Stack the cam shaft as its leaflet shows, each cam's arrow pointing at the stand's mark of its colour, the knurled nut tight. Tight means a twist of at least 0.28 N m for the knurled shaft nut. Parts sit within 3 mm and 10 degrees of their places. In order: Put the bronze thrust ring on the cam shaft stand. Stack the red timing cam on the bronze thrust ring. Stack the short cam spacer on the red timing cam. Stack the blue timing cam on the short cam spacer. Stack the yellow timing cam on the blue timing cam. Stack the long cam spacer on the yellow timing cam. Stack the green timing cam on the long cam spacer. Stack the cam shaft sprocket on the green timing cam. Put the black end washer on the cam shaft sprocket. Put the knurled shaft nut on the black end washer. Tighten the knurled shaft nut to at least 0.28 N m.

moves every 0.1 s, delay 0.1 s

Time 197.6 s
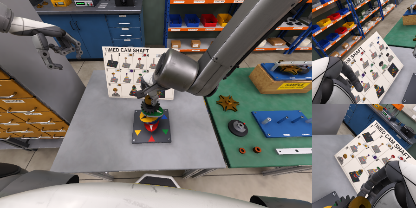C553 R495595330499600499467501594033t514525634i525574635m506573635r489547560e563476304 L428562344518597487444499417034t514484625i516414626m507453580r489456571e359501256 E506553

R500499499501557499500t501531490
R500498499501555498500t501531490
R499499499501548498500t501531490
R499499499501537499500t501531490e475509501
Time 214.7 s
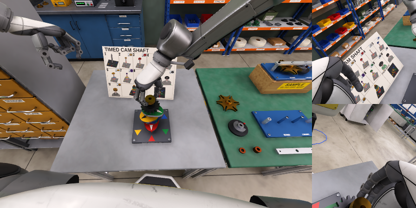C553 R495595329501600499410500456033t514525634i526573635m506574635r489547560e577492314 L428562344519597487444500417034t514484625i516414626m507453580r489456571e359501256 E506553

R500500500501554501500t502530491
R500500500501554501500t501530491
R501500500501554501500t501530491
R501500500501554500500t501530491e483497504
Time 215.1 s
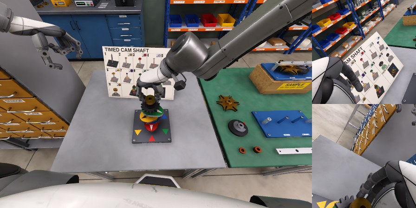C553 R495596330500600499403500524033t514525634i527573635m507574635r489547560e585489310 L428562344519597487444500417034t514484625i516414626m507453580r489456571e359501256 E506553

R500500499501554500500t501530491
R500500499501554500500t501530491e448486501
R501500499501554499500t501530491
R500500499501554499500t501530491e429481490
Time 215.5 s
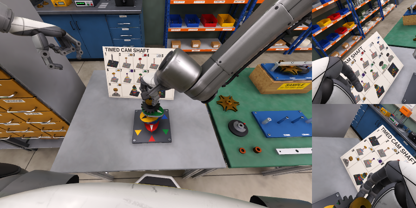C553 R495596330499600499449500586033t514525634i527573635m507574635r489547560e574486311 L428562344519597487444500417034t514484625i516414626m507453580r489456571e359501256 E506553

R500500499501554499500t501530491
R501500499501554499500t501530491
R501500499500554499500t501530491e442496487
R500500499500553499500t501530491
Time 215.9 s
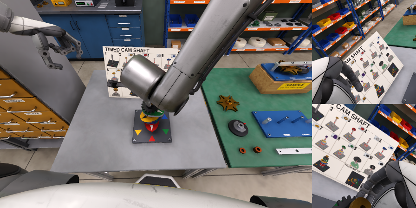C553 R496596330499600500535500594033t514525634i527573635m507574635r489547560e548480307 L429562344519597487444500417034t514484625i516414626m507453580r489456571e359501256 E506553

R500500498500546499500t501530491
R500500498500535499500t501530491
R500500498500519499500t501530491
Rt501530491
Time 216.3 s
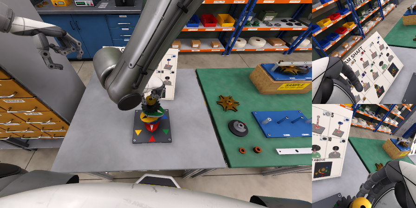C553 R496596330499600501585500552033t514525634i527573635m507574635r489547560e534481305 L429563344519597487444499417034t514484625i516414626m507453580r489456571e359501256 E506553

Rt501530491
Rt501530491
Rt501523494i497488497m500489497
Rt500508499i499496499m500496499
Rt500499500i500501500m500500499
Rm500500499
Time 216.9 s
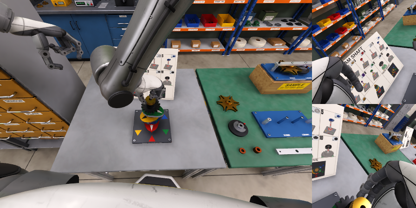C553 R496596330500600501588499547034t514524634i527574636m507575636r489547560e532482305 L429562344519597487444500417034t514484625i516414626m507453580r489456571e359501256 E506553

R500500498500496501500t500499500m500501500
R500500499500485501500i500501500
R501499499500473500500t500497500i500502500m500502500
R501499499500460500500t499495500i499507500m500506500r500499503
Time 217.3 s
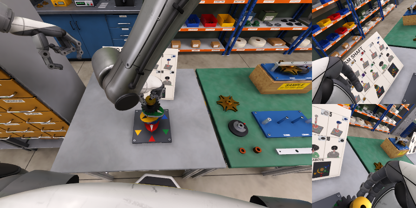C553 R496596330500600501584500555037t514523634i527576636m507577636r489547560e534481305 L429562344519597487444500417034t514484625i516414626m507453580r489456571e359501256 E506553

R501499499500451500500t499494500i499508500m500509500r500499506
R501500499500447501500t499497500m500506500r500499506e544500509
R501500499500446501500i499502500m500502500r500499506
R501499498500446501500r500498505
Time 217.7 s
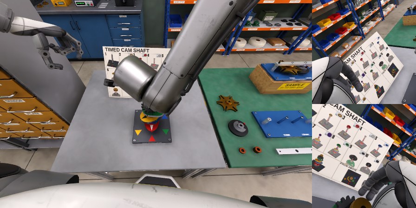C553 R495596330501600500524500597051t513517634i526584636m507585636r489545566e546479306 L429562344519597487444500417034t514484625i516414626m507453580r489456571e359501256 E506553

R501499498500446501500m500499500r500498504e568518514
R502500499499446501500
R502500499499446501500e561520505
R502499499500446502500
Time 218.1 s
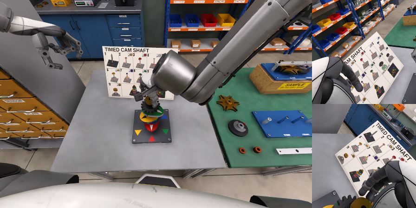C553 R495596329501600500457500590050t513517634i526584636m507584636r489543571e571485310 L429562344519597487444500417034t514484625i516414626m507453580r489456571e359501256 E506553

R502499499500446502500
R502499500499447501500
R501499501499446501500
R500499500499446501500e488505508
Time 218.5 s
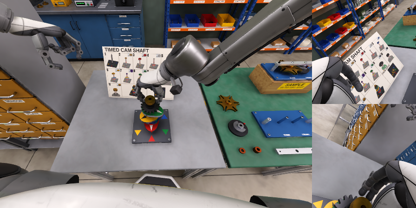C553 R495596329501600501406500534050t513517634i526584636m507584636r489543571e585489310 L428562344519597487444500417034t514484625i516414626m507453580r489456571e359501256 E506553

R501499500499446500500
R502500500499446500500
R502500500499446500500
R502500500499446500500
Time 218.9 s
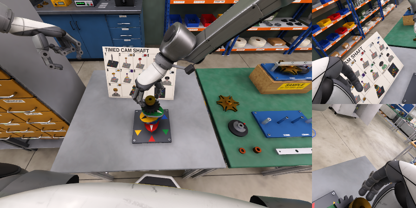C553 R495596329499600501414500449050t513517634i526584636m507584636r489543571e578492314 L428563344519597487444500417034t514484625i516414626m507453580r489456571e359501256 E506553

R501499500500447499500
R500499499500447499500
R500499499500446499500e451512507
R500500499500446498500
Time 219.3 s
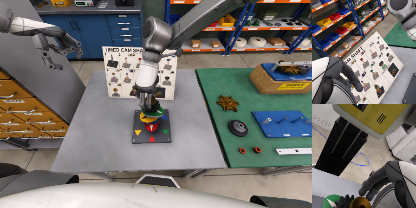C553 R495596329499600501474500403050t513517634i526584636m507584636r489543571e563498319 L429562344519597487444500417034t514484625i516414626m507453580r489456571e359501255 E506553

R500499499500446498500
R500499499500446499500
R500499499501446499500e461498492
R501499499501446499500
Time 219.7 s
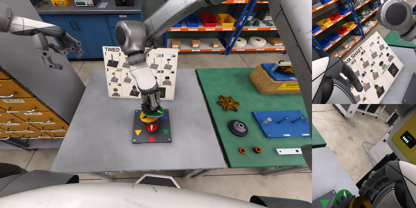C553 R496596329498600500550501413050t513517634i526584636m507584636r489543571e547500320 L429562344519597487444500417034t514484625i516414626m507453580r489456571e359501255 E506553

R500499498501446498500
R500498498501446499500e476487486
R500499499501446499500
R501499499501446499500
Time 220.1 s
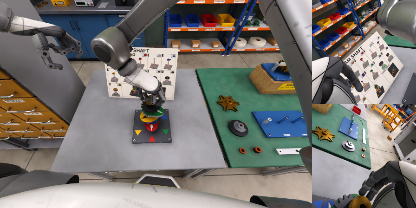C553 R496596329499600500596501474050t513517634i526584636m507584636r489543571e536496316 L429562344519597487444500417034t514484625i516414626m507453580r489456571e360501255 E506553

R501499499501446499500e496482487
R501498499501446500500
R501498499501448500500
R500498498501455500500e510485492
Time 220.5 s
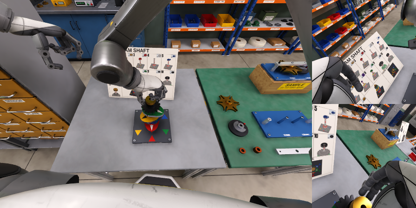C553 R496596330499600500587501549050t513517634i526584636m507584636r489543571e535488310 L429562344519597487444500417034t514484625i516414626m507453580r489456571e359501256 E506553

R500498499501465500500
R500499499500480499500
R501499499500493500500
hold
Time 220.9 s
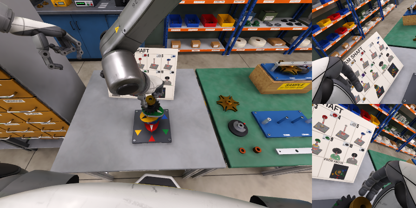C553 R495596330500600500559500581050t513517634i526584636m507584636r489543571e539483308 L429562344519597487444500417034t514484625i516414626m507453580r489456571e359501256 E506553

hold
Rt500502500i500498500m500498500
R501499498500501500500t501505500i500495500m500494500
Ri500495500
R501500499500503500500t501505500i500494500m500494500
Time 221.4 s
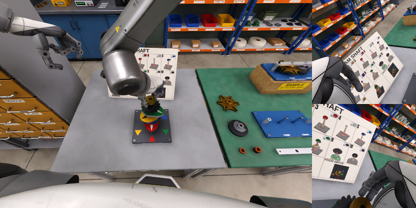C553 R496596330500600500559500581048t513518634i525583636m507583636r489543571e539483308 L429562344519597487444500417034t514484625i516414626m507453580r489456571e359501256 E506553

R501500499500514500500t501504500i500494500m500494500
R501500499500528500500t501504500i500494500m500494500
R500500499500541500500t500501500i500499500m500499500e483514505
R500500499500550500500t501511497i499494498m500494497r500500499
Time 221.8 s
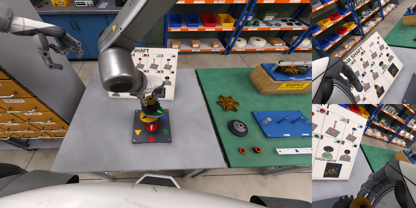C553 R496596330500600500575500567037t514523634i526576636m507576636r489543571e537485309 L429562344519597487444500417034t514484625i516414626m507453580r489456571e359501256 E506553

R500500499500555500500t502523494i498489497m499489495r500500497
R501500499500556500500t503530491i498485496m499484494
R501499499500556501500t502528492r500500497e504520514
R501499498499555501500t502528491i498484496m500484494r500500497
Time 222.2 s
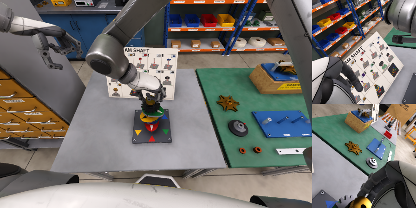C553 R496596330500600501600500496034t514525634i526575635m506576635r489543569e533493313 L429562344519597487444500417034t514484625i516414626m507453580r489456571e359501256 E506553

R501499498499555501500t502528491r500500497
R501499498500555501500t502528491r500500497e522514514
R501499498500555501500t502528491r500501497
R500499498500555501500t502528491i498485496r500501497
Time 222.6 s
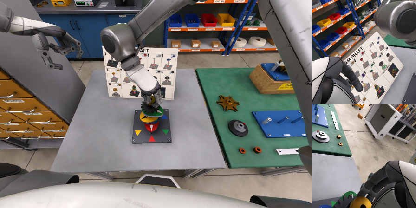C553 R496596329500600501566500425033t514525634i526575635m507576635r489543565e540499318 L429562344519597487444500417034t514484625i516414626m507453580r489456571e359501255 E506553

R500499498499555501500t502528491r500501497e538503506
R500499498499555501500t502529491r500501498
R500499498500555501500t502529491
R500499499500555501500t502529491r500502499e545491495
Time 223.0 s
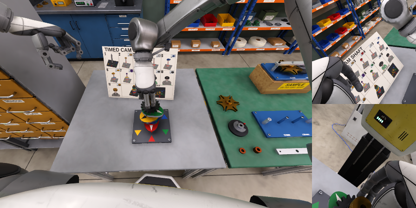C553 R495596329501600500491500400033t514525634i526574635m508576635r489545561e555499320 L429562344519597487444500417034t514484625i516414626m507453580r489456571e359501255 E506553

R500499499500555501500t503529491
R500499499500555501500t503529491
R500499499501555502500t503529491
R500499499501555501500t503530491m499485495
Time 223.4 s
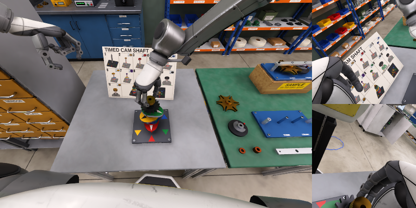C553 R495596329501600499422500438033t514525634i526574635m507575635r489547560e573494316 L428562344519597487444500417034t514484625i516414626m507453580r489456571e359501255 E506553

R500499500501555501500t503530491
R500499500501555501500t503530491
R500499500501555501500t503530491i498487496
R500499500501555501500t503530491
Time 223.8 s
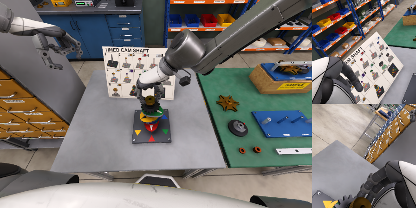C553 R495596329500600499401500514033t514524634i526573635m507575635r489547560e584490311 L428562344519597487444500417034t514484625i516414626m507453580r489456571e359501256 E506553

R500499499501554500500t503530490
R500499499501555500500t503530491e463490503
R500499499501555499500t503530491
R500499499501555499500t503530491e435481495
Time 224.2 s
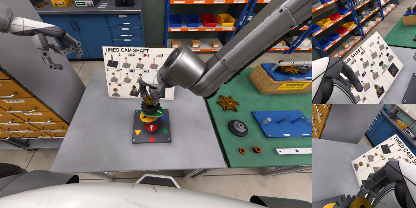C553 R495596329499600498441501581033t514525634i526574635m507575635r489547560e578488311 L428562344519597487444499417034t514484625i516414626m507453580r489456571e359501256 E506553

R500499499501555499500t503530490
R500499499501555499500t503530490e429484486
R500499499501555498500t503530490
R500499499501553498500t503530491
